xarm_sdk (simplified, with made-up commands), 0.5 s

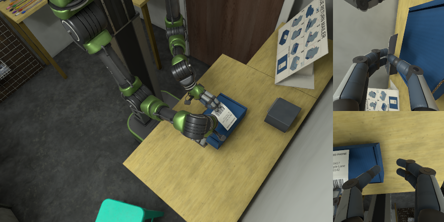R 571 -170 976, 0 0 -100, -2 -100 0, 33, tips 0 -26 146, 12 25 147, -12 24 146. L 519 -28 978, 95 -1 -31, -31 1 -95, 0, tips 0 5 145, 12 -7 147, -12 -8 146. Base. Camera 798 -505 1913, -42 30 -86, 75 64 -14
right.set_servo_cartesian([571.0, -170.5, 976.4, 179.9, 0.1, -1.1])
right.set_gripper_position(224)
right.move_thumb(0.0, -25.6, 145.6)
right.move_index(11.5, 25.0, 146.7)
right.move_middle(-11.5, 24.4, 146.4)
left.set_servo_cartesian([518.8, -28.3, 977.9, -108.3, 0.6, -90.6])
left.set_gripper_position(0)
left.move_thumb(0.0, 4.9, 144.7)
left.move_index(11.5, -7.5, 146.7)
left.move_middle(-11.5, -8.0, 146.4)
base.move(0.0, 0.0, 0.0)

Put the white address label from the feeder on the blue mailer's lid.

right.set_servo_cartesian([571.1, -170.1, 976.5, 179.9, 0.1, -1.1])
right.set_gripper_position(225)
right.move_thumb(0.0, -25.8, 145.6)
right.move_index(11.5, 24.7, 146.8)
right.move_middle(-11.5, 24.8, 146.5)
left.set_servo_cartesian([514.3, -37.0, 964.3, -108.3, 0.1, -91.2])
left.move_thumb(0.0, -3.1, 141.7)
left.move_index(11.5, 2.5, 142.7)
left.move_middle(-11.5, 0.9, 142.5)
base.move(0.0, -0.1, 0.0)
